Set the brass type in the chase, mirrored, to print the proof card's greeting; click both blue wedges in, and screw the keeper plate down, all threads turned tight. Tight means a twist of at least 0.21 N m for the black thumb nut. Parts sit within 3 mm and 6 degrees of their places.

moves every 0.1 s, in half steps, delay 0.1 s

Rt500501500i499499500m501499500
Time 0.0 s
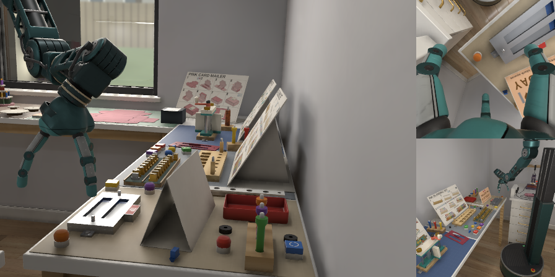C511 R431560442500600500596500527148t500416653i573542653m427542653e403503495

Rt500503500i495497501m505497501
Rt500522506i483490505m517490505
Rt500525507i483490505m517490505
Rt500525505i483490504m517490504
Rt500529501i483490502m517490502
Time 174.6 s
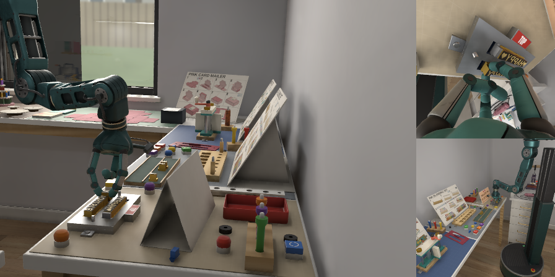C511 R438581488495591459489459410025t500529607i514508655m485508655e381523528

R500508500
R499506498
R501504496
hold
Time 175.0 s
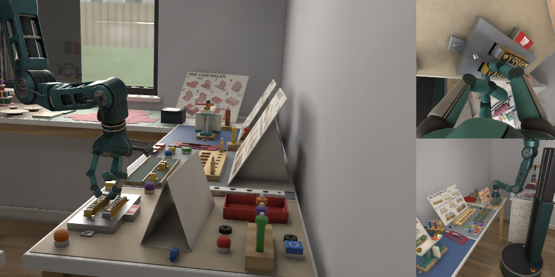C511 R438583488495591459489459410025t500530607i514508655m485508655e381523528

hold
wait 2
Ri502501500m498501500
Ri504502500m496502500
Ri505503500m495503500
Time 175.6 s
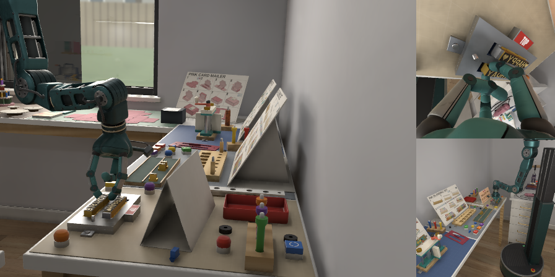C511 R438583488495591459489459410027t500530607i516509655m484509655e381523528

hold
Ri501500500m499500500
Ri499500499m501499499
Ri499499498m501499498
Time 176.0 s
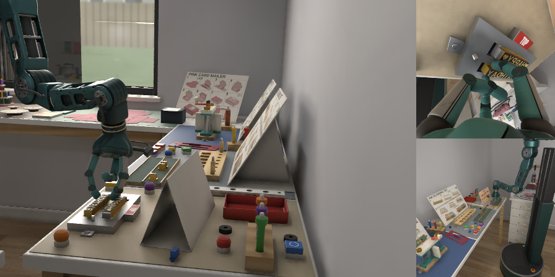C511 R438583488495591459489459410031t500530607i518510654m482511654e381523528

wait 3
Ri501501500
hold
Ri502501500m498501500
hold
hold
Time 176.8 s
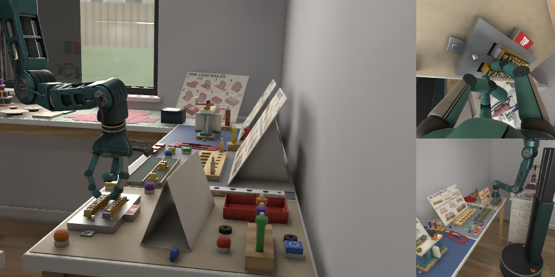C511 R438583488495591459489459410033t500530607i520511653m480511653e381523528

hold
hold
hold
hold
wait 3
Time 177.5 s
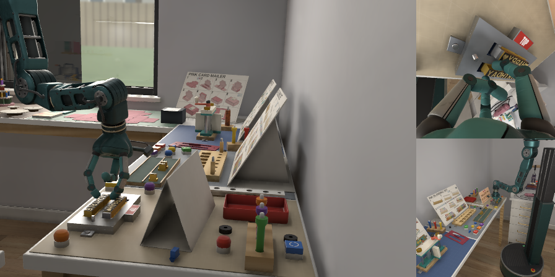C511 R438583488495591459489459410034t500530607i520511653m480512653e381523528

R501484502
R504468507500498500500
R519462530500490500500
R532470556500480500500
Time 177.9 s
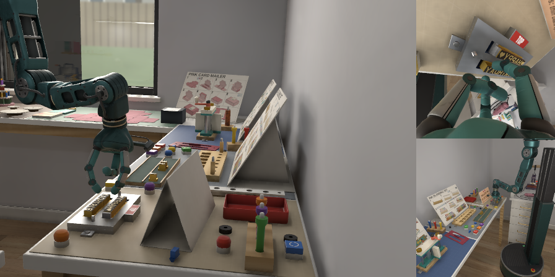C511 R440578490497591459491459409034t500530607i520511653m480512653e382523528

R542478590500468500500
R543486615500462500500
R536492632499458502500
R527496638502458501500
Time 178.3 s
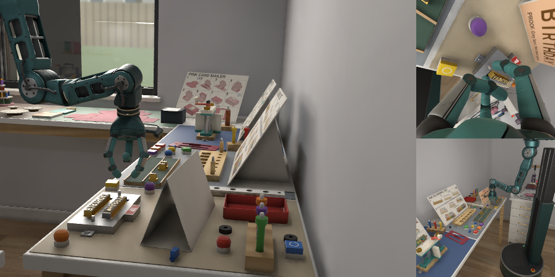C511 R449574512507591458514458410034t500530607i520511653m480512653e383523534

R516496639502456501500
R510496639502456501500
R503498640500456500500
R497498640502458501500
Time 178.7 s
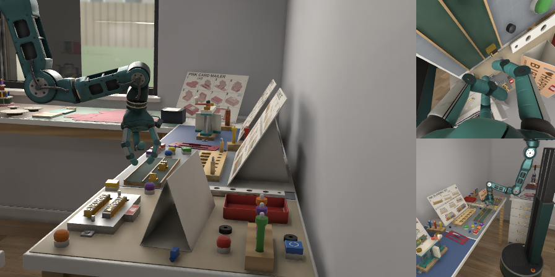C511 R452573541519591462541458419034t500530607i520511653m480512653e383523540

R493498641502458501500
R491498641502458501500
R489498640502460501500
R485496639502462501500
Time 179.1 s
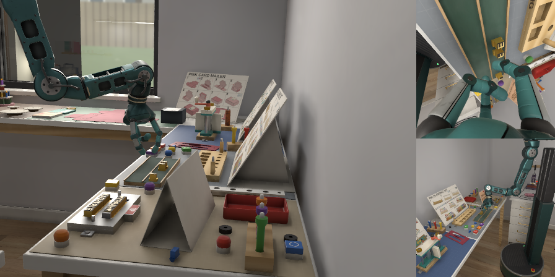C511 R450573570529591469563458435034t500530607i520511653m480512653e386522548

R482496640502462501500
R481496638502462501500
R477496639502464501500
R475496636502466501500
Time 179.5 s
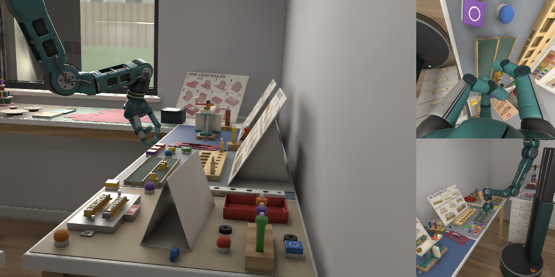C511 R446572599536591478578458454034t500529607i520511653m480512653e390518560

R472498627502470501500
R470496616502474501500
R473498592502480501500
R477498568502484501500
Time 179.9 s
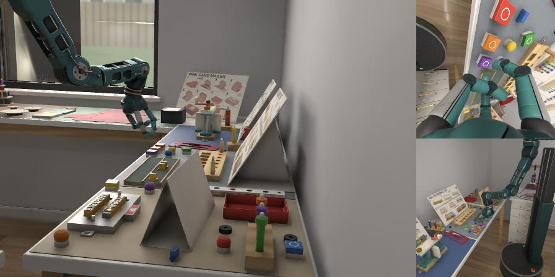C511 R441571623540591485585458469034t500530607i520511653m480512653e392512574

R484498543502490501500
R491498525502494501500
hold
R499500502
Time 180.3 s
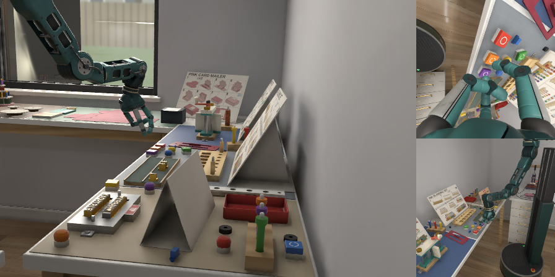C511 R438571630540591488587458473034t500530607i520511653m480512653e392510578

hold
hold
B504500501
B516500503
B532500505
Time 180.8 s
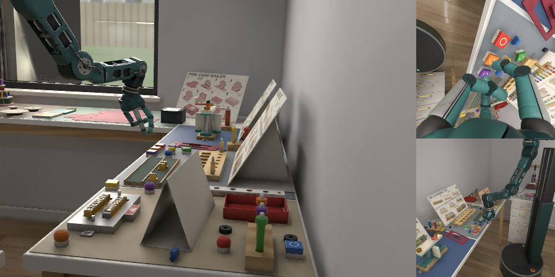C511 R439571631541591488587458473034t500530607i520511653m480512653e394510579

B546500507
B553500508
B553500509
B545500508
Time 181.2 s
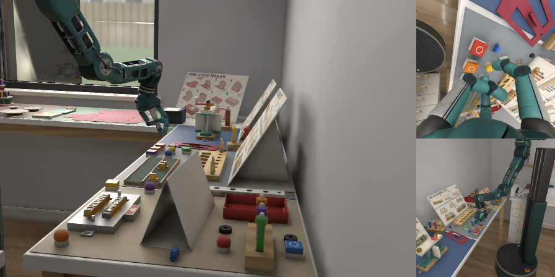C511 R458572639540591489587458475034t500530607i520511653m480512653e413510586

B531500506
B515500503
hold
hold
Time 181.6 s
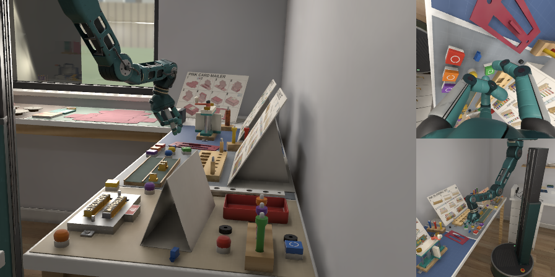C511 R465572642540591489588458476034t500529607i520511653m480512653e420510589

hold
hold
hold
hold
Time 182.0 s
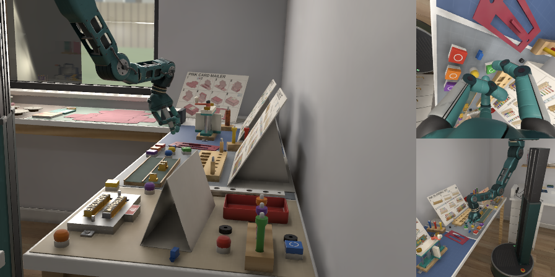C511 R464571642540591489588458476034t500530607i520511653m480512653e420510589

hold
hold
hold
hold
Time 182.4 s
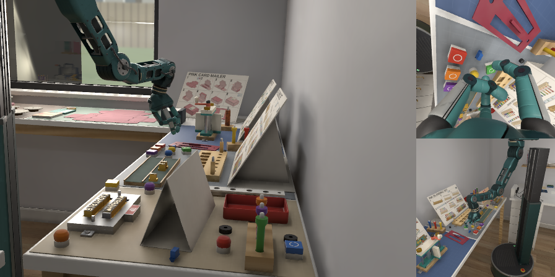C511 R464571642541591489588458476034t500530607i520511653m480512653e420510589

hold
hold
hold
hold
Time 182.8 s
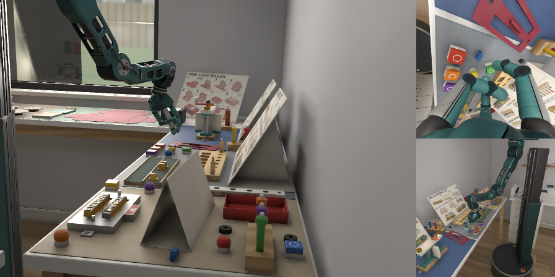C511 R464571642541591489588458476034t500530607i520511653m480512653e420510589

R498514499
R498532499500498500500
R499542498
R498542499500498500500
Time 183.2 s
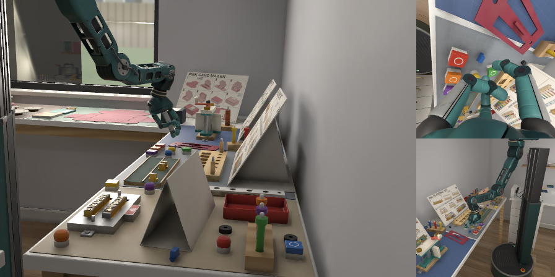C511 R464577642541591489588458477034t500530607i520511653m480512653e420510589

R498530499500498500500
R498518499
hold
R500502500
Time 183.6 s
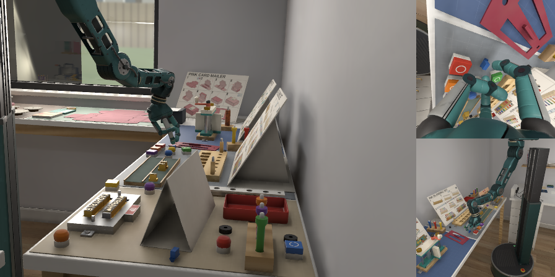C511 R464581642541591490588458478034t500530607i520511653m480512653e420510589

hold
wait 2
R500512500
R500522500
R501526498500502500500
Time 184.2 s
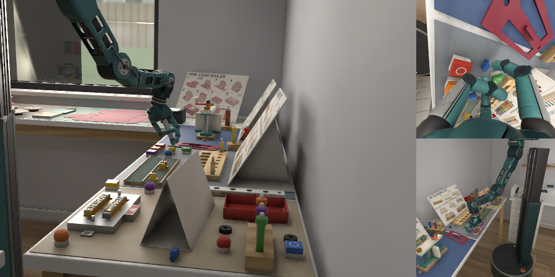C511 R464583642541591490588458478034t500530607i520511653m480512653e421509590

R500520500
R500512500
R500504500
hold
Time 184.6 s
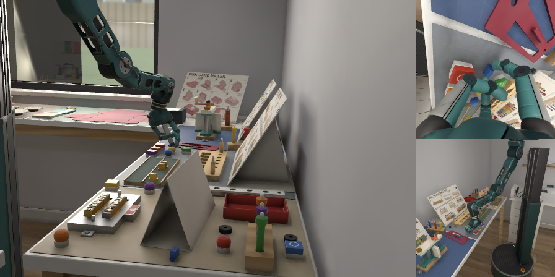C511 R464586642541591489588458477034t500530607i520511653m480512653e421508590

hold
Ri494496500m506496500
hold
hold
Ri497498499m504498499
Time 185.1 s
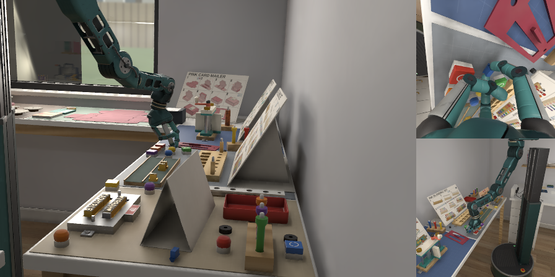C511 R464586642541591490588458477028t500529607i516509654m484509654e421508590

Ri495497498m505497498
Ri493496497m507496496
Ri492495496m509495495
Ri491495495m509495494
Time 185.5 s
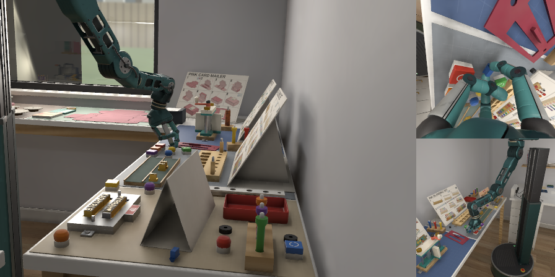C511 R464586642541591490588458477026t500530607i515509653m485509653e421508590

Ri490494494m510494494
Ri489494494
hold
hold
